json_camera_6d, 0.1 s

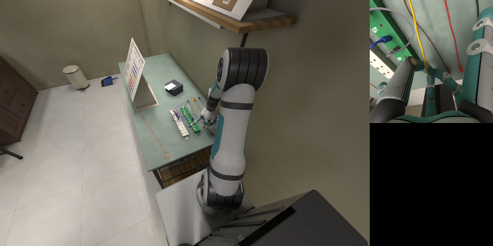R 143 12 918, -8 67 74, 57 64 -51, 0, tips 0 -7 134, 111 -36 131, 6 6 135, -6 7 135, -111 -36 131. Base. Head -25 51. Camera 780, 0 -63 -78
{"arm": {"position": [0.143, 0.012, 0.918], "rotation": [0.818, -0.382, 0.430, 0.570, 0.641, -0.514], "gripper": 0.000, "thumb": [0.000, -0.007, 0.134], "index": [0.111, -0.036, 0.131], "middle": [0.006, 0.006, 0.135], "ring": [-0.006, 0.007, 0.135], "little": [-0.111, -0.036, 0.131]}, "base": [0.000, 0.000, 0.000], "head": [-0.438, 0.893]}

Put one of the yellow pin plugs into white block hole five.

{"arm": {"position": [0.158, 0.006, 0.920], "rotation": [0.815, -0.416, 0.402, 0.577, 0.637, -0.511], "gripper": 0.000, "thumb": [0.000, -0.001, 0.134], "index": [0.113, -0.037, 0.129], "middle": [0.000, 0.000, 0.134], "ring": [0.000, 0.001, 0.134], "little": [-0.112, -0.037, 0.129]}, "base": [0.000, 0.000, 0.000], "head": [-0.438, 0.893]}
